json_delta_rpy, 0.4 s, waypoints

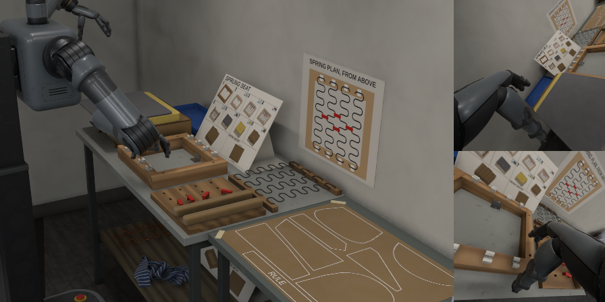R 365 -110 90, 3 -3 -100, 91 -42 4, 96, tips 17 -11 122, 29 106 124, 6 106 125, -13 40 66. L 431 490 392, 16 -7 -98, -86 49 -18, 96, tips 17 13 122, 29 -106 123, 6 -107 125, -18 -107 121. Base. Camera -581 -1996 960, 52 77 -38, 83 -56 1

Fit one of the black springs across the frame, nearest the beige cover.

{"right": {"position": {"x": 78.1, "y": -67.3, "z": 22.7}, "rotation": {"roll": 0.1, "pitch": 0.4, "yaw": 7.6}, "grip": 0.85, "thumb": {"thumb_x": 0.1, "thumb_y": 11.1, "thumb_z": 1.5}, "index": {"index_x": -1.0, "index_y": -9.2, "index_z": 1.3}, "middle": {"middle_x": 0.0, "middle_y": -11.1, "middle_z": 0.0}, "ring": {"ring_x": -0.2, "ring_y": -0.5, "ring_z": 0.0}}, "left": {"position": {"x": 0.1, "y": -0.5, "z": -0.1}, "thumb": {"thumb_x": 0.0, "thumb_y": -0.1, "thumb_z": 0.0}}}
